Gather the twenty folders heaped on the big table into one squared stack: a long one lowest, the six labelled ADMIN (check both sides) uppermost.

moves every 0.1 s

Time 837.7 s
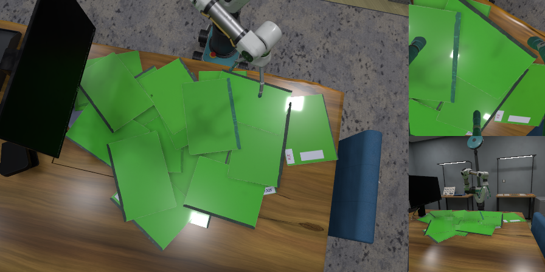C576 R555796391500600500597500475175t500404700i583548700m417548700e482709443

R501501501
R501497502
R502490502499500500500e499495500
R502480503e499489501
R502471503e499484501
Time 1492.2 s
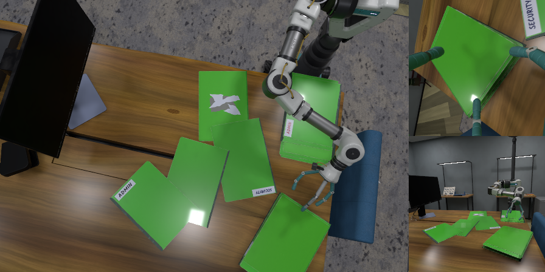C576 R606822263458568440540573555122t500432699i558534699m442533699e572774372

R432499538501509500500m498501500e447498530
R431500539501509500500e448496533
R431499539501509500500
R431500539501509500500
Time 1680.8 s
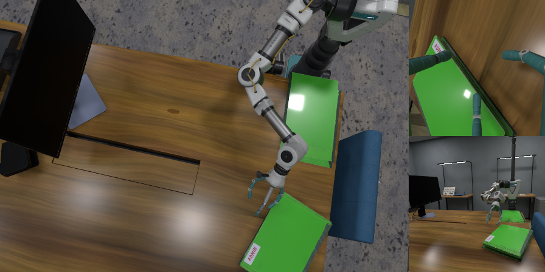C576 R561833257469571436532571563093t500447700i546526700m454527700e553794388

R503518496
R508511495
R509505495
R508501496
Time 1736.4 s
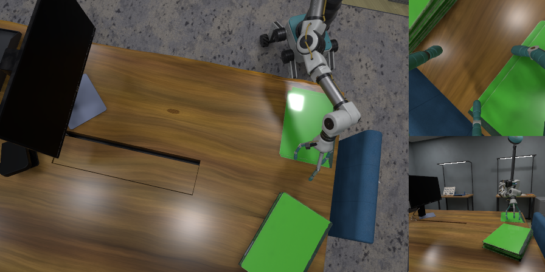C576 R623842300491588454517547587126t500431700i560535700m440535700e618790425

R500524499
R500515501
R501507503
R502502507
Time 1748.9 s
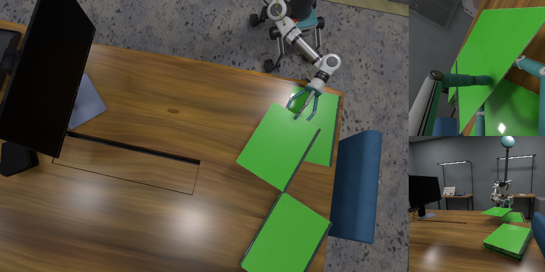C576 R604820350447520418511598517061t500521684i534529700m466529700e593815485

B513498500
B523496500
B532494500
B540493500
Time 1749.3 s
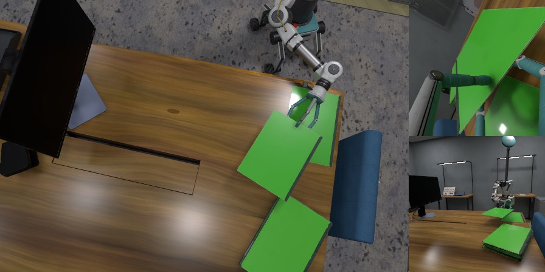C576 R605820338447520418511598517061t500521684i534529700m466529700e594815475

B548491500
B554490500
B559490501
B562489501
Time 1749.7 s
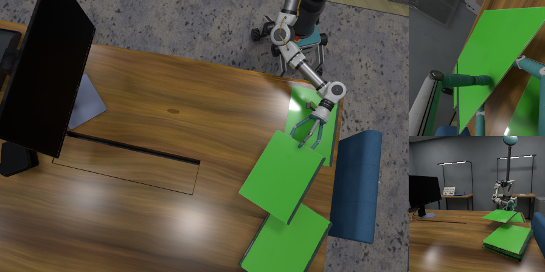C576 R606821313447520418511598517061t500521684i534529700m466529700e595815452

B565488500
B567488500
B567488501
B565489501
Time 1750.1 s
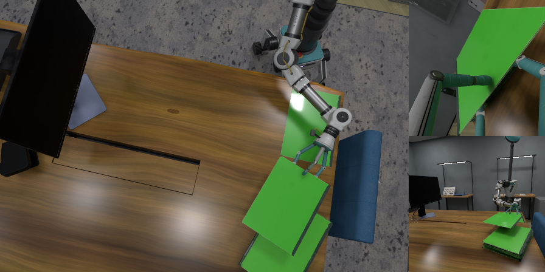C576 R609821283447520418511598517061t500521684i534529700m466529700e597815422

B561489500
B557490500
B552491501
B546492501
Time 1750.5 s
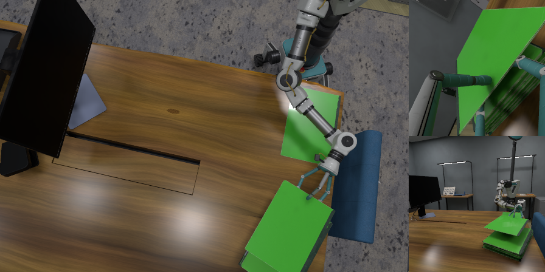C576 R611821258447520418511598517061t500521684i534529700m466529700e599815396

B538493500
B529494500
B520496500
B511498500
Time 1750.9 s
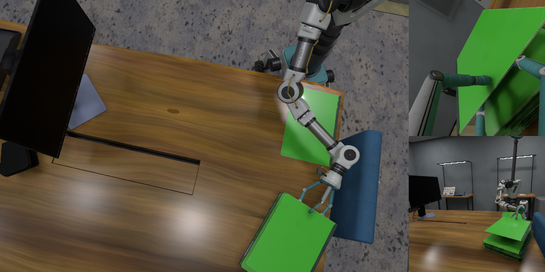C576 R611821246447520418511598517061t500521684i534529700m466529700e600815382

hold
hold
hold
hold
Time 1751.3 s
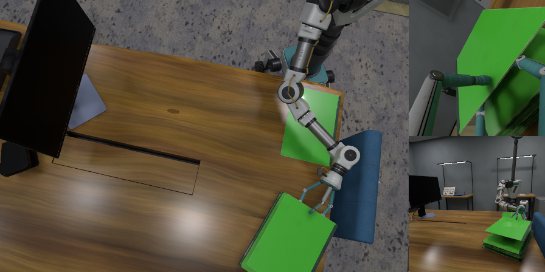C576 R612820246447520418511598517061t500521684i534529700m466529700e600815381

hold
hold
R499508501500500500500
R498516501501501499500
R497523501502501499500
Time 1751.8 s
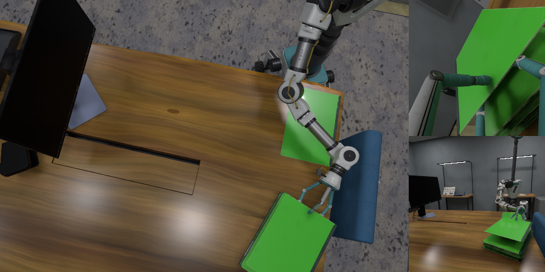C576 R611823246447521418511598518061t500521684i534529700m466529700e601815382

R497524501502501499500
R498521501501500499500
R500517501
R501511501
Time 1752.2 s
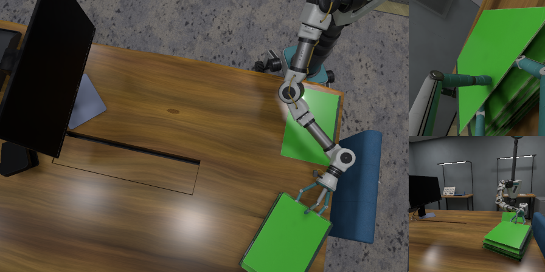C576 R610830246447524419513597520061t500521684i534529700m466529700e601817382

R501506502500500500500
hold
hold
R501499501
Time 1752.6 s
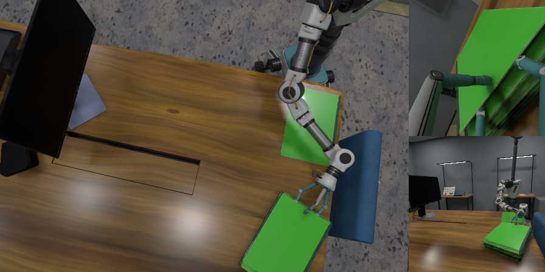C576 R610832246447524419513597520061t500521684i534529700m466529700e602817383

hold
R501499501t500481510i507504500m493504500
Ri511506500m489506500
Rt500480510i514508499m486508499
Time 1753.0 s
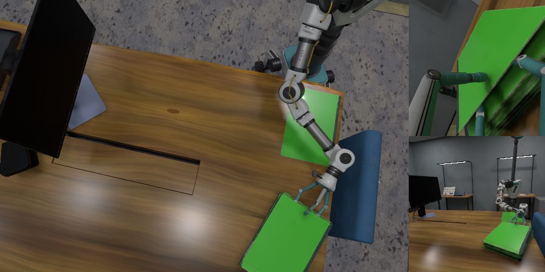C576 R610832246447524419513597520060t500508692i539531700m460531700e602817383

Rt500487506i504503500m496503500
Rt500498501i496498500m504498500
Rt500503499i488493500m512493500
Rt500506498i483490500m513493500
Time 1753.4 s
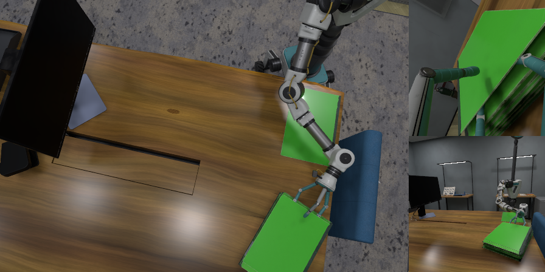C576 R610832246447524419513597520057t500500696i540533700m459533700e602817383

Ri494496500
Ri502501500
Ri511505500
hold
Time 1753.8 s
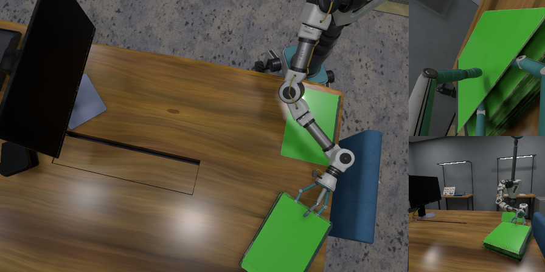C576 R610832246447524419513597520049t500503695i537530700m468528700e602817383

Ri503501500
Ri498499500
Ri497499500
R500499501501500499500t500474505i486483500m509488500
R499498500507500495500t500462505i492486500m505489500
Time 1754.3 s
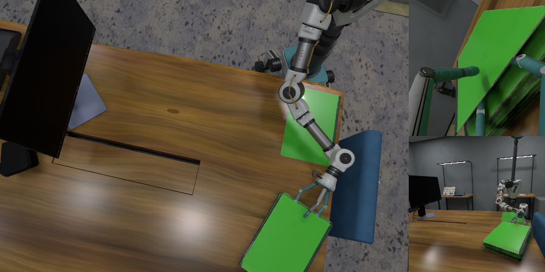C576 R610832246447525419514597521045t500489698i533523700m472523700e602817383

R498496499514500490500t500462504i499492500m498492500
R499494498520500486500t500473500i510504499m487501499
R500494499523500485500t500485500i511506500m485505500
R506494505519500488500i506504500m488505500
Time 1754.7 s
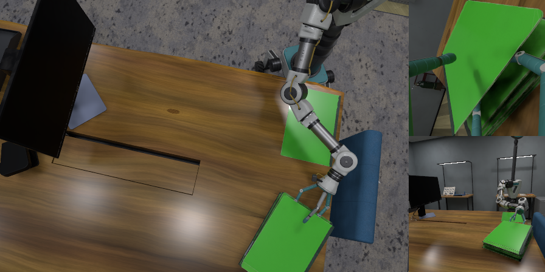C576 R610832246452549427527587541080t500454700i541523700m460522700e603813379

R510495513513500492500i502501500m492504500
R513493519509500494500
R514487521507500495500m501500500
R514474521507500496500m503499500
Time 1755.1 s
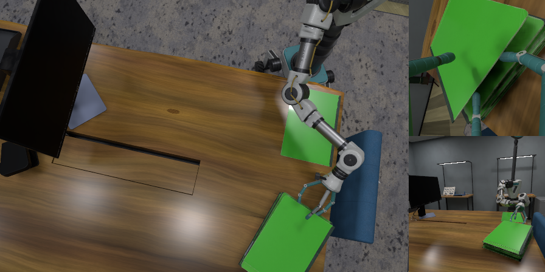C576 R614830252456561433533580551084t500453700i541524700m456525699e604811378

R513462519506500496500m504499500
R510459515505500496500
R508466512505500497500
R504479508
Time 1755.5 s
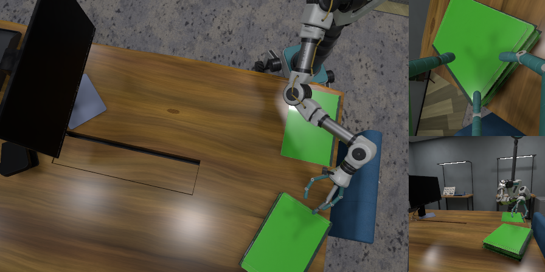C576 R617818257459566437536575555082t500453700i541524700m459524699e605808375

hold
hold
R501498501
hold
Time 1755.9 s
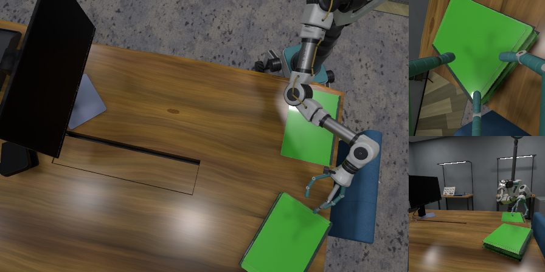C576 R617817257459567438537574556082t500453700i541524700m459524699e605806375

hold
hold
R498502508505494497500t500497500i502501500m498501500
R495504515511487494500t500491500i507504500m493504500
R491506521517481491500t500486500i512507500m488507500
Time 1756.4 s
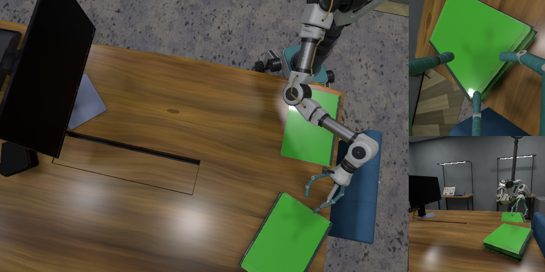C576 R617817259465571439535570562088t500449700i543525700m457525699e603807375

R490507524519479491500t500484500i515509500m485508500
R492507522519479492500t500486500i512507500m487507500
R494506519517482494500
R496503513511488496500m497502500
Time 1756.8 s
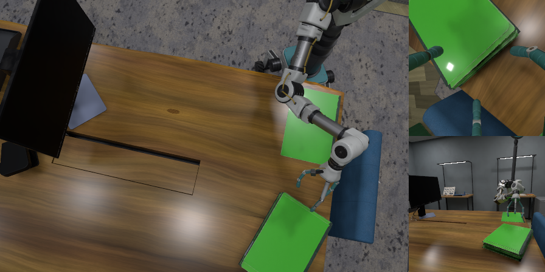C576 R615821267485585450524552582124t500431700i559534700m441534700e595805376

R499501507506494498500
hold
hold
hold
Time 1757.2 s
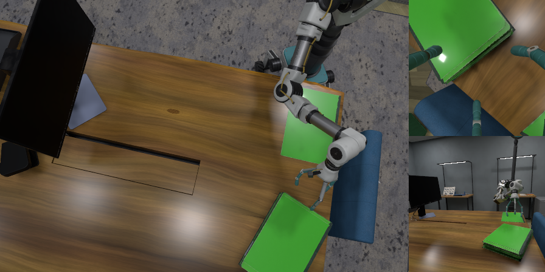C576 R615821269489588454520547586125t500430700i559534700m440535700e594804376

B499501500
B492504500
R501500502 B480509500
B467515500
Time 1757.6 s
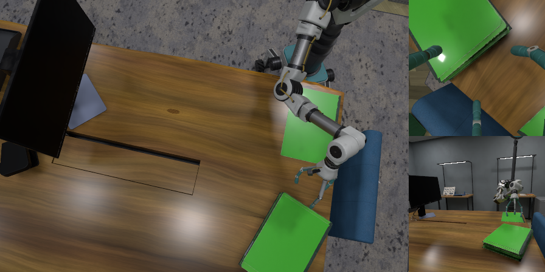C576 R615822272489588455521547586125t500430700i559534700m440535700e595804380

B457520500
B451523500
B449523500
B452521500
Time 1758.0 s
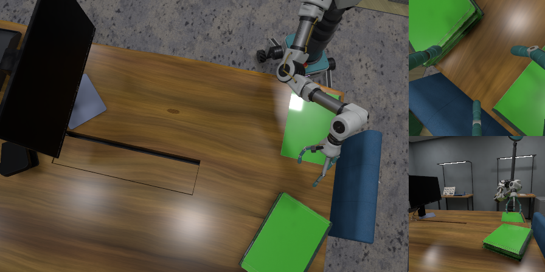C576 R621821295489588454520547586125t500430700i559534700m440535700e600804403

B460518500
B472512500
B486506500
hold
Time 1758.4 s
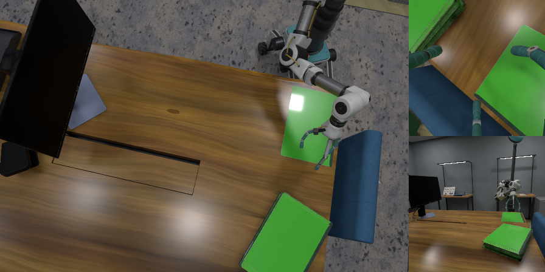C576 R623821310489588454520547586125t500430700i559534700m440535700e602804417

hold
hold
hold
hold
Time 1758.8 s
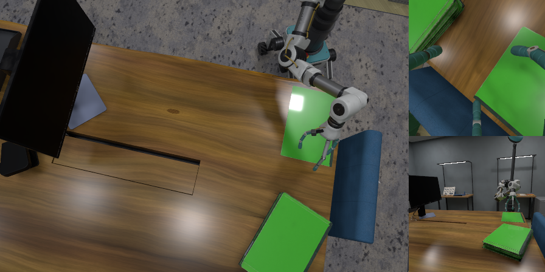C576 R622822309489588454521547586125t500430700i559534700m440535700e601804417

hold
hold
hold
hold
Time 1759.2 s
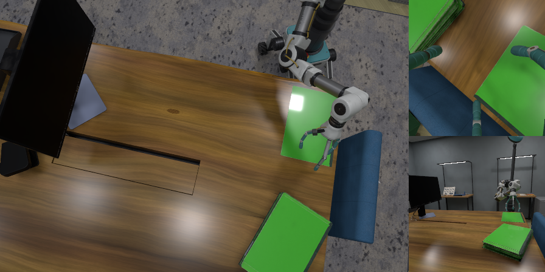C576 R623821309489588454520547586125t500430700i559534700m440535700e602804417

R500509496
R499520491
R498533485
R496540481
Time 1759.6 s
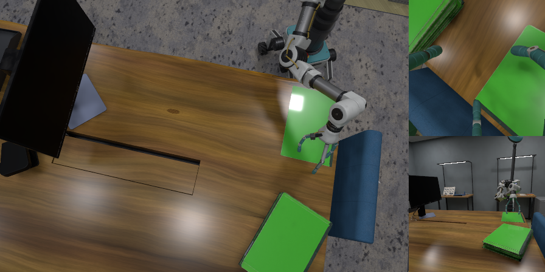C576 R622829305489588454520547586125t500430700i559534700m440535700e602804417

R496543480
R497542480
R498536486
R499529492
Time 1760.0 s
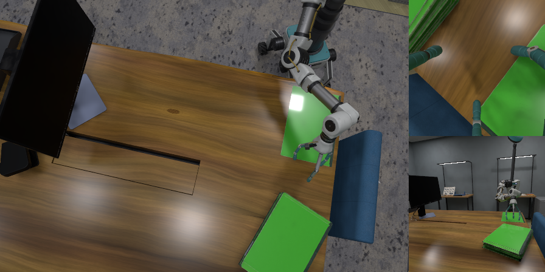C576 R621842299489588455520547586125t500430700i559534700m440535700e605806417

R499522497
R500517500
R501511501
R501506502
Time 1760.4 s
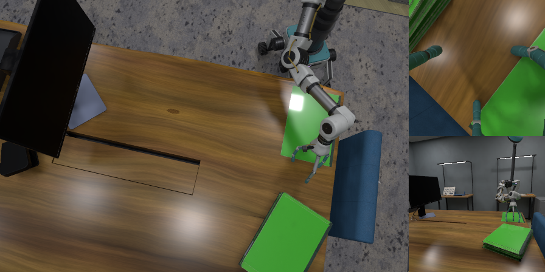C576 R621847298489588454520547586125t500430700i559534700m440534700e605807417

R502502507
R503501514i501501500
R505501522
R507501528
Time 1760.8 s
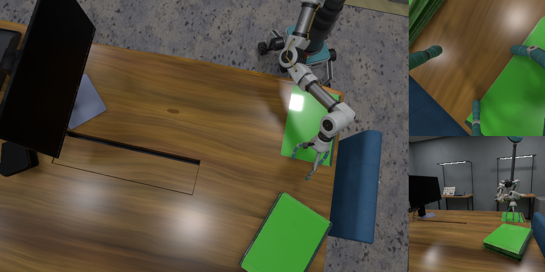C576 R622848303489588454520547586125t500430700i560533700m440533700e603810419

R509501535m500502500e489519517
R510501540i500503500
R511501543i500503499
R511501544m499503499
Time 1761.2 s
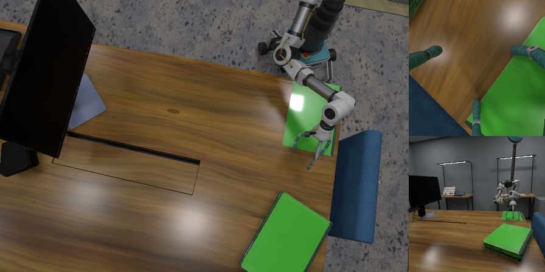C576 R625848315489588454520548586125t500430700i560534699m440534700e599817426

R510501543i501503499
R509499539i501503500m499503500
R507493528
R506485519500500500500
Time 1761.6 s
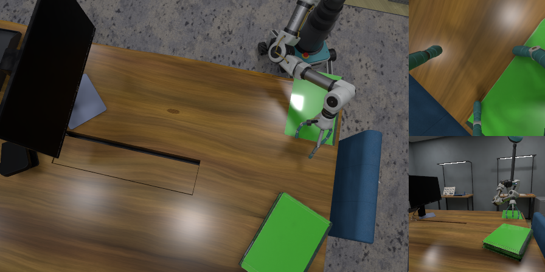C576 R628847327489588454520547586128t500430700i561537699m439536699e595821433

R514478521495500501500i500499500m501499500
R526477531490500502500e501512512
R541486545484500504500m501498500e503524525
R551496554479500505500i499499500e506531534
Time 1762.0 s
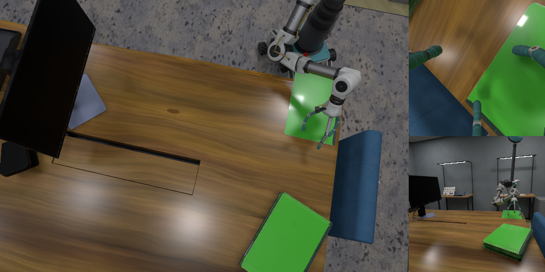C576 R637840337487581443519559579127t500430700i561535699m440535699e595825437

R558503560476500506500
R560505562475500506500
R560506562475500506500
R556506558476500506500
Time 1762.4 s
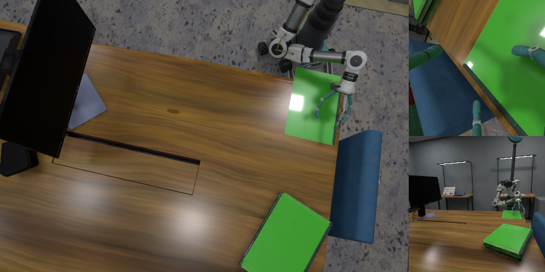C576 R656840356481561423514580559126t500430700i560535699m440535699e598836449

R547505548480500505500
R536503537484500503500
R521502522
hold
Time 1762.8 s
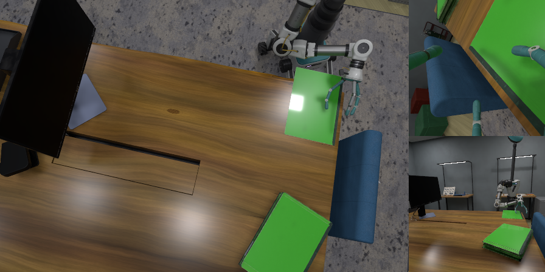C576 R667840367479546414511589545126t500430700i560535699m440535699e603842456

R503501504
hold
hold
hold
B497500500
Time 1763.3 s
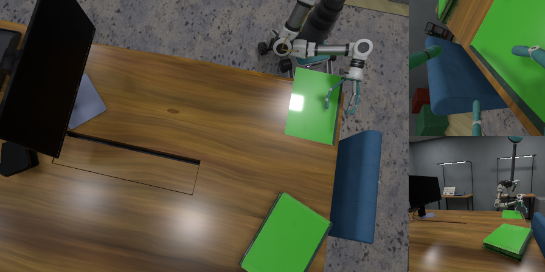C576 R667840367480546413511589544126t500430700i560535699m440535699e603842456

B488500500
B476501500
B463501500
B453501500
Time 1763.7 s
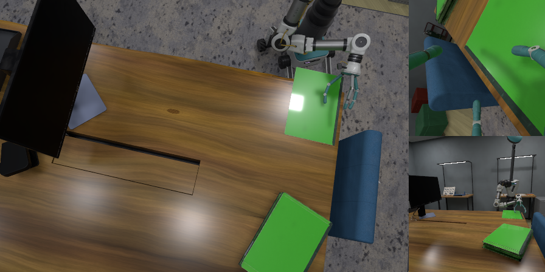C576 R665840376479546414511589544126t500430700i560535699m440535699e601842466

B445501501
B440501501
B437501500
B438502500
